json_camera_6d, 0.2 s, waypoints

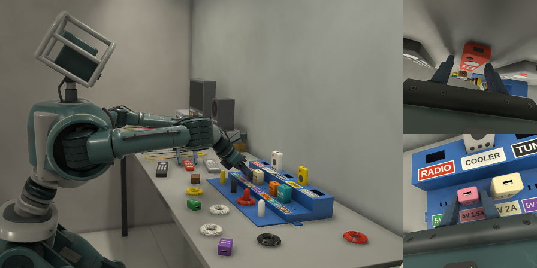R 174 147 1464, 65 66 36, 32 19 -93, 41. L -60 121 1716, 11 81 -58, 99 -1 17, 59. Base. Camera 463, 2 -98 -19
{"right": {"position": [0.174, 0.147, 1.464], "rotation": [0.685, -0.723, 0.091, 0.323, 0.190, -0.927], "gripper": 0.041}, "left": {"position": [-0.060, 0.121, 1.716], "rotation": [-0.130, 0.591, 0.796, 0.985, -0.014, 0.171], "gripper": 0.059}, "base": [0.000, 0.000, 0.000]}

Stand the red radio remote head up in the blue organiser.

{"right": {"position": [0.175, 0.147, 1.463], "rotation": [0.685, -0.723, 0.090, 0.323, 0.190, -0.927], "gripper": 0.041}, "left": {"position": [-0.059, 0.121, 1.716], "rotation": [-0.135, 0.588, 0.797, 0.985, -0.008, 0.172], "gripper": 0.022}, "base": [0.000, 0.000, 0.000]}
